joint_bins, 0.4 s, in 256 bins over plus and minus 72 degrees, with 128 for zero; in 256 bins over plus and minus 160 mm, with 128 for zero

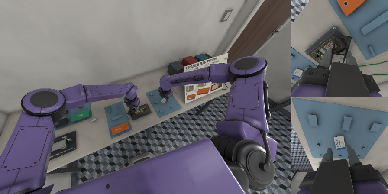R joints 112 47 39 104 -75 -69 -41, 497 -302 900, 8 -17 -98, 92 40 0, 48. L joints 98 2 58 79 85 72 11, 482 -41 901, 0 0 -100, 65 76 0, 48. Torso joints 825. Base. Head -17 54. Camera 120 -22 1531, 56 -17 -81, -29 -96 0

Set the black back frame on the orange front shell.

128 128 128 128 128 128 128 130 125 117 129 121 128 129 73 121 128 128 128 128 128 128
